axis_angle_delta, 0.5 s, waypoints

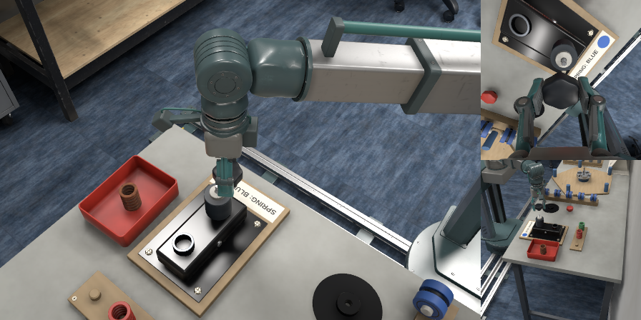R 559 -509 178, 0 1 -100, -84 -54 0, 47. Camera 902 -216 782, -49 -38 -78, -61 79 0

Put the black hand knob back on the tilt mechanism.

position: 0.6 -2.0 -0.7; rotation: -0.29 -0.26 -0.92 0.5; gripper: 3.6
